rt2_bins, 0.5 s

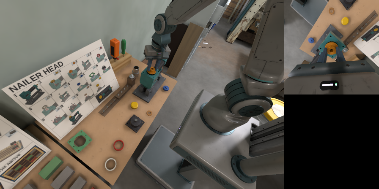R 442 -30 213, 0 0 -100, 66 75 0, 29. Base. Camera 253 453 650, 24 -56 -79, -81 -57 16

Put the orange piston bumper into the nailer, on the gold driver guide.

0 129 128 121 128 128 128 200 128 128 128
